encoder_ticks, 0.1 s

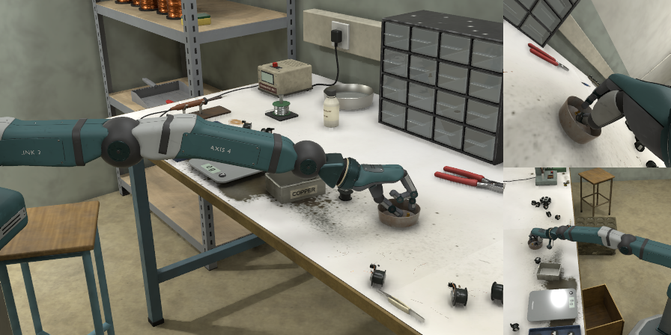R joints 78 82 22 9 0, 265 -870 27, 10 -48 -87, 19 -85 49, 4, tips 15 33 124, 16 60 125, 6 44 71. Torso joints 477. Camera -961 -830 656, 89 20 -40, 20 -98 -5
2932,2986,2303,2147,2046,4,15,33,124,16,60,125,6,44,71,477

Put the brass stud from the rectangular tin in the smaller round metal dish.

2932,2943,2358,2135,2046,5,15,32,124,16,60,125,6,44,72,477
